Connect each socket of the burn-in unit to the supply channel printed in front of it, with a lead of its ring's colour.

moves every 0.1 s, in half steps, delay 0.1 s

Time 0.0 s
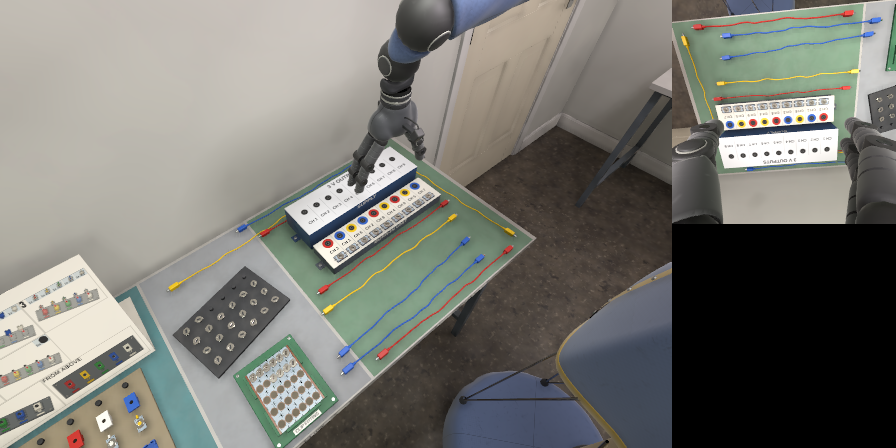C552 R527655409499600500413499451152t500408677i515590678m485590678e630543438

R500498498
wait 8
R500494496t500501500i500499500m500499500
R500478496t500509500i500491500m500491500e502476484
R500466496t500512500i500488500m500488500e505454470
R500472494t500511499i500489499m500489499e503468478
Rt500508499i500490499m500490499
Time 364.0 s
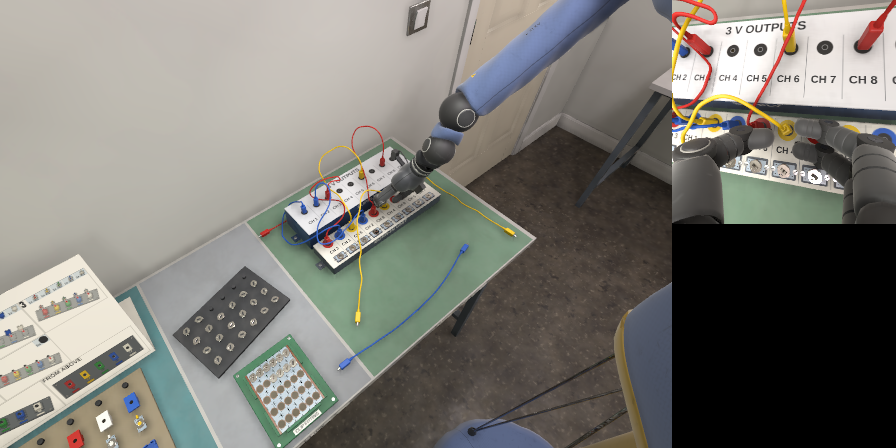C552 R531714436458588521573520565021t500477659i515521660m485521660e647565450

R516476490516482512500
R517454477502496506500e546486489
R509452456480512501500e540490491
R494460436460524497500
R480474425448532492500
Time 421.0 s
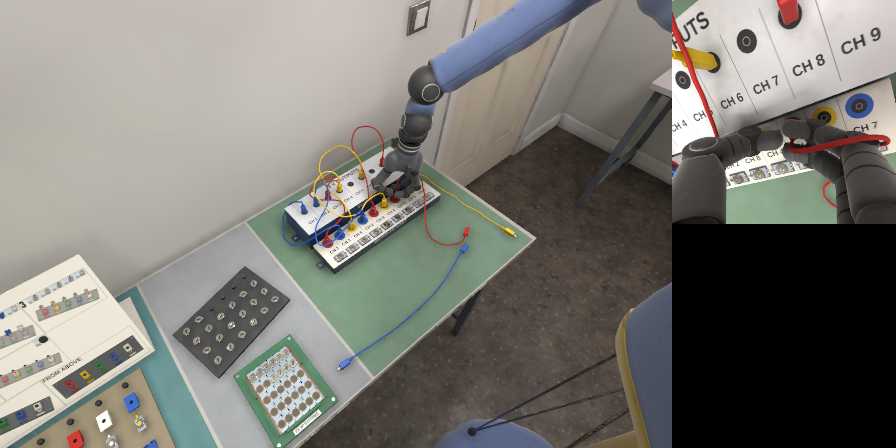C552 R536716443483599497597517518005t500483657i515508656m485513657e639566452

R508492498t500497501i500516505m500510503
R512486500i500516505
R512482500m500503501
R508480500502500502500i500499500m500498500
R508488498512490508500m500496499
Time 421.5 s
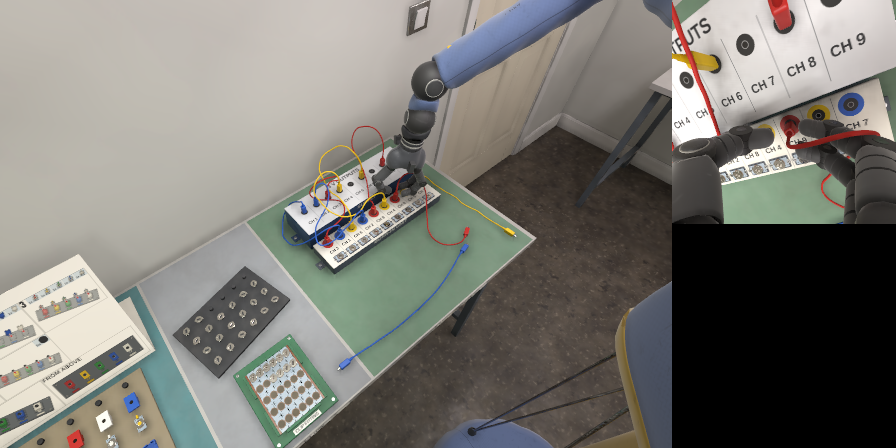C552 R538713444483598497597517518026t500477659i515526661m485525661e641565451

R508496494522478513500i500495499
R508500492526474515500
R508500492526474515500
R508502494525474517500e536496491
R508502494525474517500t500501500
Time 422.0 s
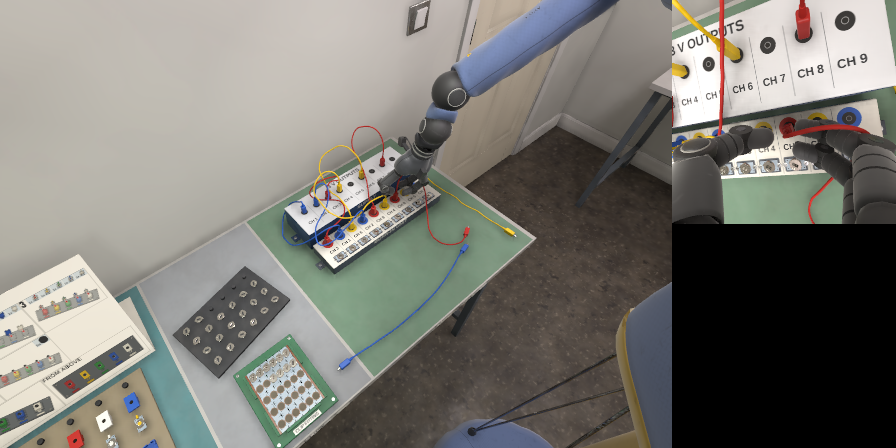C552 R539713443470595512588522541022t500477659i515522660m485521660e649562450

R510502494527474517500t500502499
R510504492527474517500
R508502494527472519500
R512498492525474517500
R520478489516484512500
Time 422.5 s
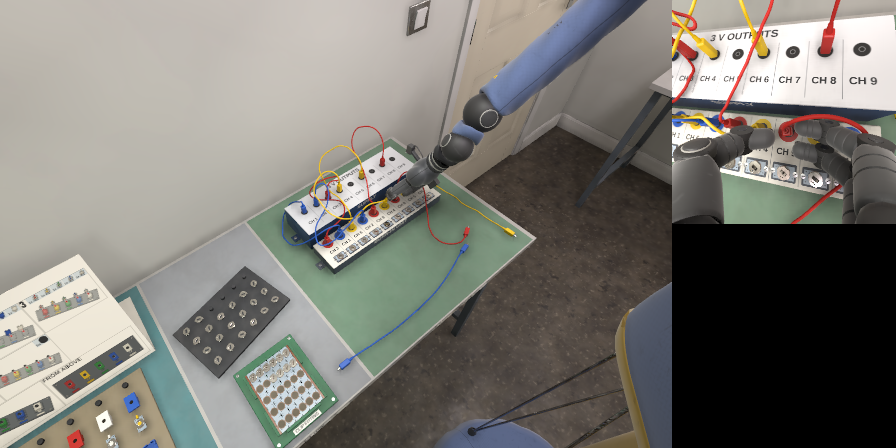C552 R541714443452584524571522567021t500478658i515521660m485521660e656561449

R525456481508492502500
R535454467514488486500t500499500
R539462453523478471500e518494493
R540474447529468459500
R540484445529462451500
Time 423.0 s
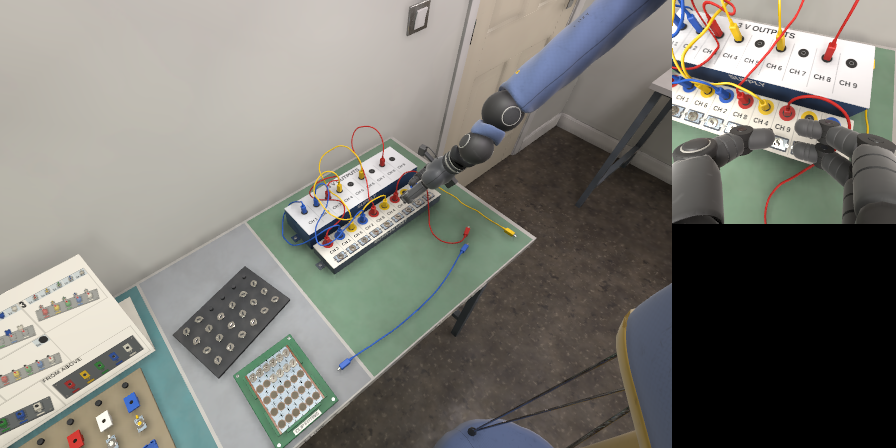C552 R549704435457585530560502580021t500478658i515521660m485521660e664557447

R538494447525462449500
R535498449521466451500
R533498451519466451500
R533498451517466449500
R533500451515468452500
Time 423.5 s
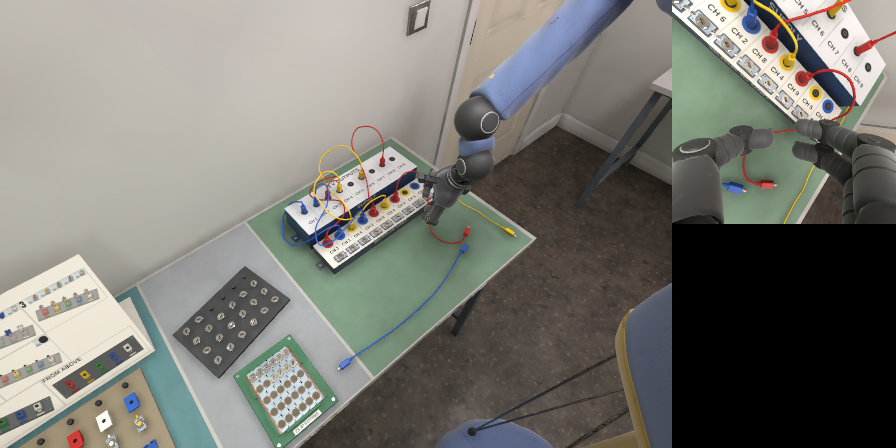C552 R560704421484591538522466591021t500477658i515521660m485521660e647564451

R523498467511478464500
R513498482505488478500
R510500488502494484500
R508500488502494486500
R506498490504494488500e462508499
